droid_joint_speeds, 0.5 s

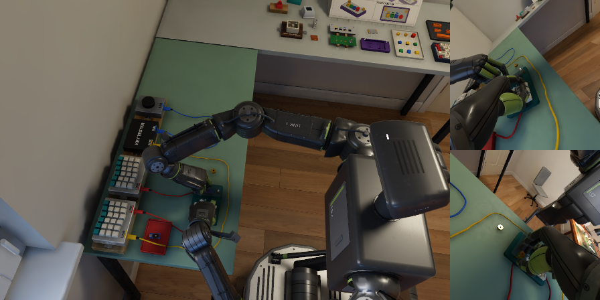R joints 88 13 -106 46 118 -114 -154, 492 -165 47, -7 1 -100, -99 -14 7, 18, tips 15 30 124, 24 63 125, 6 63 125, -10 40 66, -21 39 60. L joints 45 13 -49 91 67 -76 -34, 441 -62 12, 0 -10 -99, -4 99 -10, 0, tips 33 -78 94, 29 -110 121, 6 -40 64, -10 -38 59, -22 -38 55. Torso joints 406. Base. Camera 379 391 1140, 3 -55 -84, -99 -12 4

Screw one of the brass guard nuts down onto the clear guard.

[0.00, -0.02, 0.00, -0.02, -0.01, -0.01, -0.02, 1.00, 0.002, 0.035, -0.013, -0.002, -0.016, -0.006, 0.000, -0.016, -0.008, 0.000, 0.000, -0.006, 0.001, -0.001, -0.005, 0.00, 0.00, 0.00, 0.00, 0.00, 0.00, 0.00, 1.00, 0.000, 0.000, 0.000, 0.000, 0.000, 0.000, 0.000, 0.000, 0.000, 0.000, 0.000, 0.000, 0.000, 0.000, 0.000, 0.000, 0.000, 0.000, 0.000]
